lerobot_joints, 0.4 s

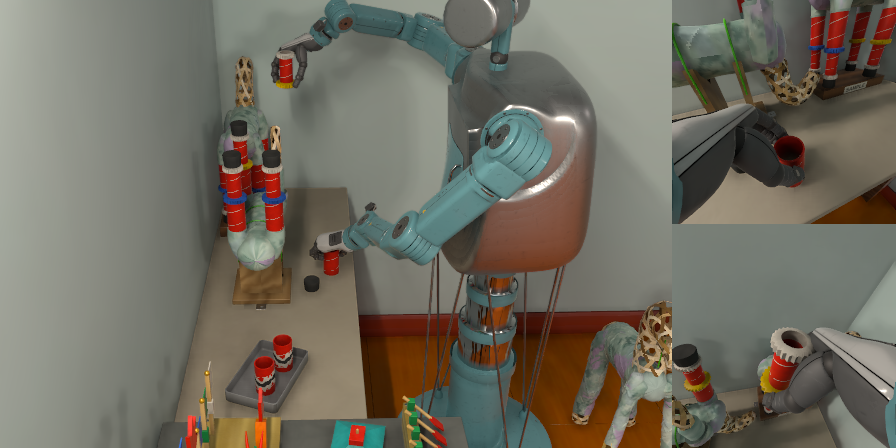R joints 98 80 -76 111 71 -68 78, 518 -387 492, 27 39 -88, 82 -57 0, 46, tips 15 15 124, 21 76 125, 4 77 125. L joints 41 -10 -92 56 -11 -39 120, 401 -204 61, 0 -57 -82, -100 0 0, 39, tips 15 -17 125, 21 -71 126, 4 -72 126. Torso joints 369. Base. Camera 411 1487 1133, -1 -87 -50, -100 1 0
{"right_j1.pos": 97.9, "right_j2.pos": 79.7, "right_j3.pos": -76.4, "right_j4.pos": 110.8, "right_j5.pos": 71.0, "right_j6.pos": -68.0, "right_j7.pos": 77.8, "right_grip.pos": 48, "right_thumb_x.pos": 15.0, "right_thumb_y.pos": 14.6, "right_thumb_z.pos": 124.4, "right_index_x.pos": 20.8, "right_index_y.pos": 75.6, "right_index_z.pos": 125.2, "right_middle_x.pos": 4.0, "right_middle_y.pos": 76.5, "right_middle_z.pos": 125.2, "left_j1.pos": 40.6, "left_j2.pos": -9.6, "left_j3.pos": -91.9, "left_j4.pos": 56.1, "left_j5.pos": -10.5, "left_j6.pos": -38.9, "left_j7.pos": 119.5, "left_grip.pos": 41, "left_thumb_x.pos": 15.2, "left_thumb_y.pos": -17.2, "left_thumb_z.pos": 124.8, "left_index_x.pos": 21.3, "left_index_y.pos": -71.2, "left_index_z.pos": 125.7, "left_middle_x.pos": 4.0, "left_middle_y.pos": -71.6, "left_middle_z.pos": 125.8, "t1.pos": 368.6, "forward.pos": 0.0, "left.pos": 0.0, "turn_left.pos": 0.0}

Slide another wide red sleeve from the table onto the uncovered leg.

{"right_j1.pos": 97.9, "right_j2.pos": 79.7, "right_j3.pos": -76.4, "right_j4.pos": 110.8, "right_j5.pos": 71.0, "right_j6.pos": -68.0, "right_j7.pos": 77.7, "right_grip.pos": 33, "right_thumb_x.pos": 14.0, "right_thumb_y.pos": 25.6, "right_thumb_z.pos": 122.4, "right_index_x.pos": 21.8, "right_index_y.pos": 69.6, "right_index_z.pos": 124.3, "right_middle_x.pos": 4.2, "right_middle_y.pos": 71.7, "right_middle_z.pos": 124.1, "left_j1.pos": 42.5, "left_j2.pos": -7.0, "left_j3.pos": -90.6, "left_j4.pos": 65.2, "left_j5.pos": -6.6, "left_j6.pos": -45.4, "left_j7.pos": 115.9, "left_grip.pos": 24, "left_thumb_x.pos": 16.0, "left_thumb_y.pos": -27.9, "left_thumb_z.pos": 123.5, "left_index_x.pos": 21.4, "left_index_y.pos": -66.8, "left_index_z.pos": 123.8, "left_middle_x.pos": 4.0, "left_middle_y.pos": -67.6, "left_middle_z.pos": 124.8, "t1.pos": 368.7, "forward.pos": 0.0, "left.pos": 0.0, "turn_left.pos": 0.0}
